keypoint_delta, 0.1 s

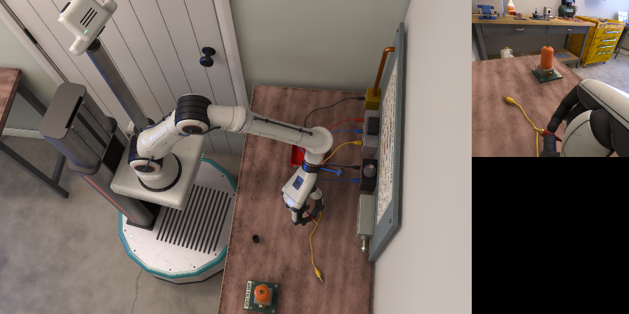R 68 1677 471, 27 89 -37, -81 0 -59, 0, tips 24 52 154, 26 78 157, 9 64 89, -14 61 80, -31 59 72. Base. Camera 1739, -11 92 39, 99 11 0

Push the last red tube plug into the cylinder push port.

R507495507510500514514500509t504519490i504482489m500500500r500500500l501500500 B500500500
